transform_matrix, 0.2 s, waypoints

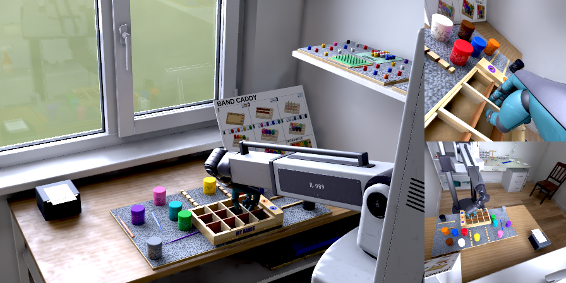R 642 -181 49, 0 -1 -100, -26 -97 1, 13, tips 15 33 122, 23 61 123, 6 62 123, -8 30 73, -18 31 65. Base. Camera -386 1013 1000, 64 -65 -41, -70 -71 3
matrix: 0.967 -0.256 0.002 0.642 -0.256 -0.967 -0.012 -0.181 0.005 0.011 -1.000 0.049; gripper: 0.013; thumb: 0.015 0.033 0.122; index: 0.023 0.061 0.123; middle: 0.006 0.062 0.123; ring: -0.008 0.030 0.073; little: -0.018 0.031 0.065
base: 0.000 0.000 0.000

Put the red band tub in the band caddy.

matrix: 0.965 -0.261 0.003 0.643 -0.261 -0.965 -0.002 -0.181 0.004 0.001 -1.000 0.064; thumb: 0.015 0.034 0.122; ring: -0.009 0.031 0.077; little: -0.018 0.032 0.068
